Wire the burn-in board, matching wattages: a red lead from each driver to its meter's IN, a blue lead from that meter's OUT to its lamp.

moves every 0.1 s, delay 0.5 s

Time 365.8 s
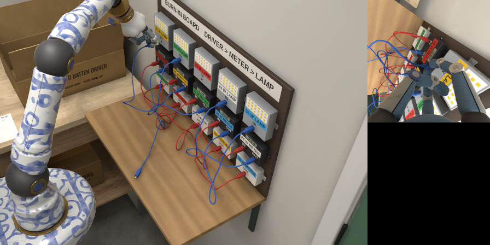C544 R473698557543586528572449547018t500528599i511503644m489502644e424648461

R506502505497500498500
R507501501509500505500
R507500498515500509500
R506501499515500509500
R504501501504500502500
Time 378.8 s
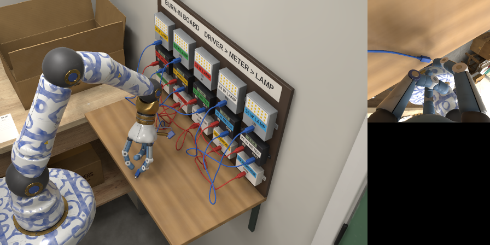C544 R468755467485589457470454416029t500528603i517509647m483510647e432647450

hold
hold
Ri489494496m511494496
Ri487493493m513492493
Ri487493493m513493493
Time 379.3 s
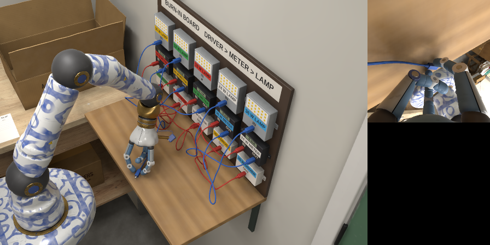C544 R469760469485589457470454416029t500528603i517509647m483510647e436650453

Ri487494492m514494492
Ri485496492
Ri485498492m514497493
hold
Rm514498493
Rt500500497i486499493
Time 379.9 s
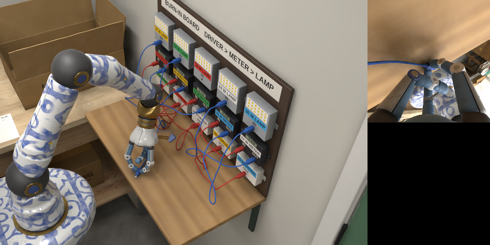C544 R469760469485589457470455416019t500528603i512504644m488504644e436650453

hold
hold
hold
R500493500501498501500
R500485500502495501500
R501472500506488502500
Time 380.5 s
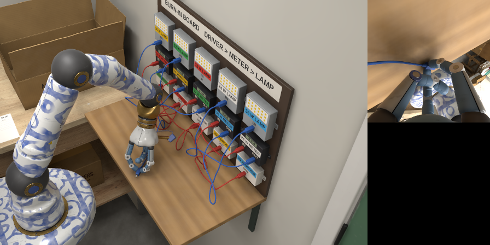C544 R469760469485589457470455416018t500528601i511502643m488502644e436650453

R502462501509480503500
R505452503512470504500
R507447506514461504500
R510445509514457502500
R513446512512455500500
R517448515510454499500
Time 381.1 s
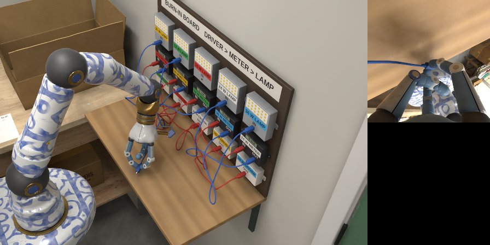C544 R469756469486590458475456414018t500528600i511502643m488502644e432647450

R520451518509454497500
R524454520507454494500
R526457523506454492500
R529462525504455490500
R533466528502455487500
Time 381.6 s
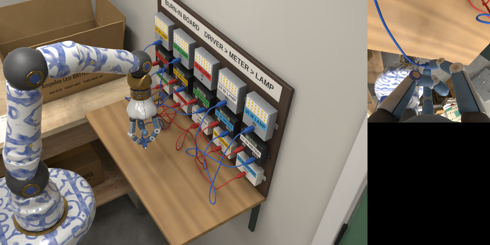C544 R474728474504598479542479412018t500528600i511502643m488502644e414639437

R536473530500455485500
R538481531499457483500
R535492528498462483500
R529500522498468484500
R520505515498476487500
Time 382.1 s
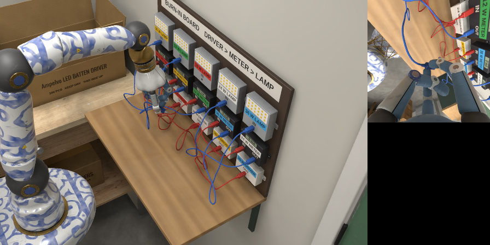C544 R485706484521598500590481461018t500528600i511502643m488502644e409638434

R512506508499485491500
R505505503499493496500
hold
hold
R500500500501500499500
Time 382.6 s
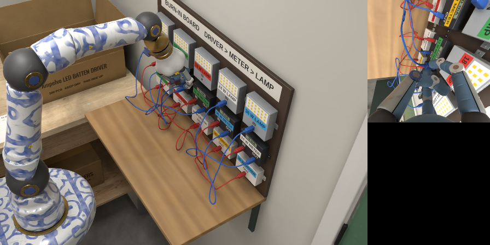C544 R505696501539589523582455535018t500528600i511502643m488502644e416639437

hold
hold
R504500503499499501500
R508500506499497502500
R510500507
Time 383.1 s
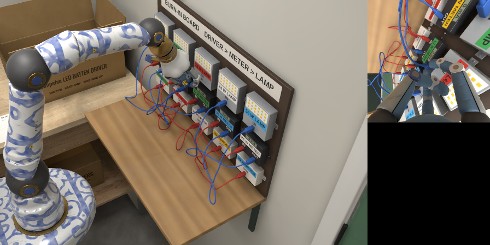C544 R508698503542587527573450547018t500528600i511502643m488502644e417639437

R509500506498499500500
R507501506493500496500
R506501506490500493500
R506501505498500498500
R506501502508500505500
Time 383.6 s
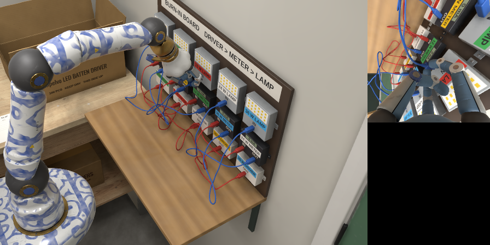C544 R510698504541587528572450548018t500528600i511502643m488502644e419640438

R507501499515500509500
R506501499515500509500
R504501501504500502500
R502501502493500495500
R501501503492500494500
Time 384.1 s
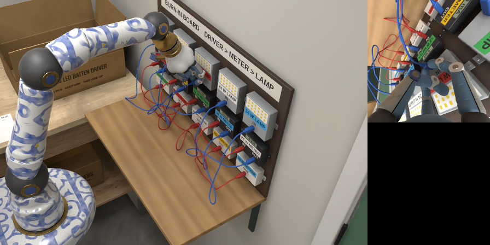C544 R512698507544587522570451553018t500528600i511500642m488498642e423642441

hold
hold
hold
Rt500500501i504504500m494504500
Ri506503499m494504499
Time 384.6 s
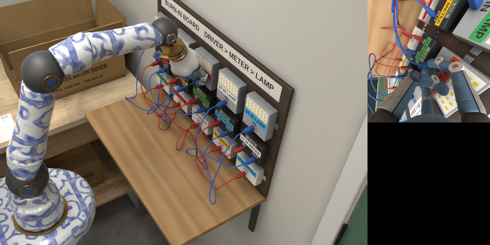C544 R513698507537587533574451547018t500528600i511498641m489498642e424642439

Rt500500502i506504499m494504499
Rt500500501i506504499m493504500
Rt500499498i505506504m496506503
Ri500505503m501506503
Ri496503502m504504502
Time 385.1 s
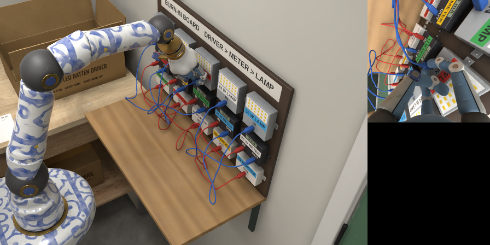C544 R513697507541587528572450549019t500528600i511499641m488498642e423642440

Ri497502502m503502502
Rm503502502
Rt500500501i501501503m500502503
Rm501502503
Rt500501502m500503503
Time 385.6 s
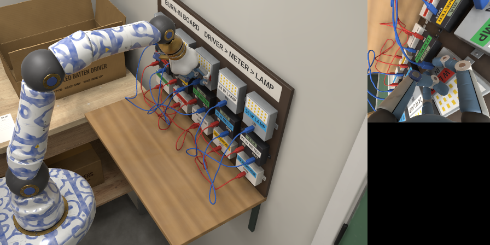C544 R514698507541587528572450549030t500528600i519506642m480505643e424642440

R500499500499500501500t500501502m500503501
R496496498497499502500t500501502
R493492496494495501500m499503498
R491487494489482496500m499501498
R492485494485468491500i499500500m500499499
R492487493481457487500m500498500
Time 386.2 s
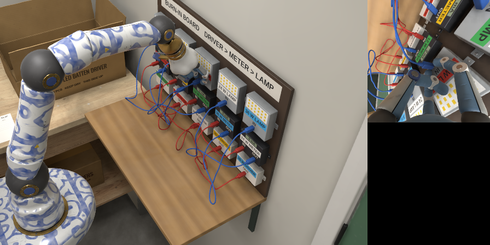C544 R514698507541587528572450549028t500528600i517509646m483509648e424642440

R491491492478450485500
R491495492476447483500
R493497494476446482500
R497498497476446482500
R500499499475447482500
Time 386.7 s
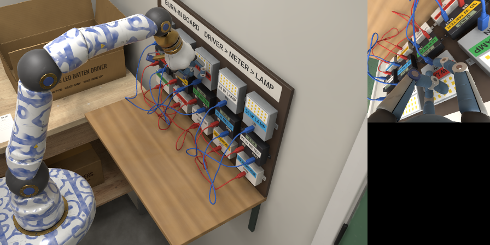C544 R510692504539589525548457577029t500529602i517509647m483511646e422641439

R501500501474447482500
R501501502474448482500
R503504503474448482500
R504506503474448481500
R504510505476451482500
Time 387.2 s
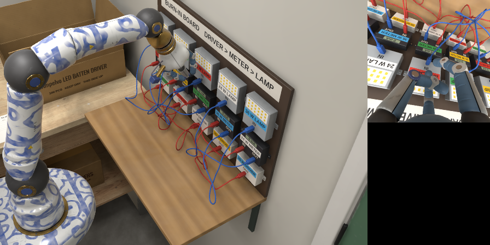C544 R507690502541587527461490592029t500529602i517509647m483510646e416639435

R504513505478455483500
R505514505482464487500e508501497
R505514504486474490500
R503508502493486494500
hold
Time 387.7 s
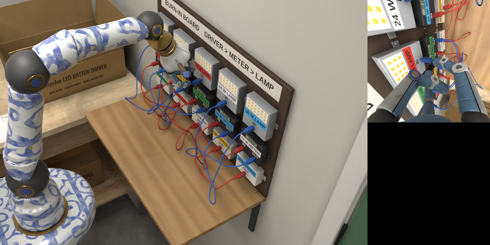C544 R508692503544585528410544506029t500529602i516509647m483510646e417639435

hold
hold
Ri493497501m507496501
Ri486492493m513492493
Ri486492492m514492492
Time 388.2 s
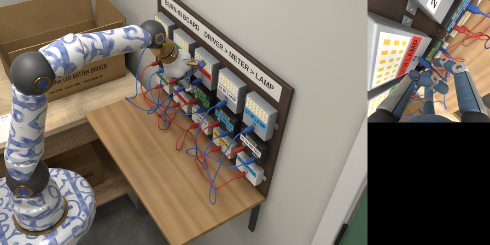C544 R510698505545584530429554455029t500528603i516509647m483510646e420640434

Ri487492492m514493492
Ri486494491m514495491
Rm515496491
hold
Rm514497492
Rt500499497
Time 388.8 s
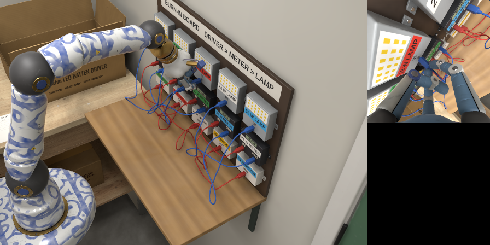C544 R510698505545584530430554454018t500529602i509505645m490505645e419640434

Ri486496492
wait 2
R503500502
R505499502500501500500
R508499504
R509500505
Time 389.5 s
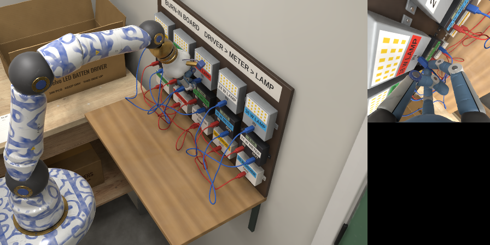C544 R510698505545584530430554454015t500528600i509503643m491503643e419640434

R511500506
R511500506
R507501504
R504501502t500500499i486490491m514491491
hold
R504501502
